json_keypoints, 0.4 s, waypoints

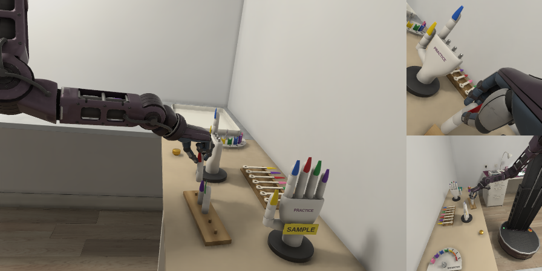R 114 -605 120, 20 -28 -94, 54 -76 35, 9, tips 13 27 104, 20 47 105, 5 50 105, -8 34 49, -18 33 44. Base. Camera -592 -642 424, 94 5 -33, 9 -99 12
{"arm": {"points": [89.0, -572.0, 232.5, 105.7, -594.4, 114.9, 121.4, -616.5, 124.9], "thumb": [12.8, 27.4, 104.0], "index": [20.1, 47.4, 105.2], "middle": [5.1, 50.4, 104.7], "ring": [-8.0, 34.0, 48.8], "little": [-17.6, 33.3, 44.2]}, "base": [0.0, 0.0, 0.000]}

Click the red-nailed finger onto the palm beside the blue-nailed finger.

{"arm": {"points": [157.7, -580.5, 293.6, 167.8, -607.9, 176.8, 174.2, -625.8, 183.3], "thumb": [13.7, 36.3, 101.3], "index": [19.2, 42.8, 103.1], "middle": [4.9, 45.8, 102.8], "ring": [-8.0, 35.0, 47.0], "little": [-17.6, 34.3, 43.4]}, "base": [0.0, 0.2, 0.000]}
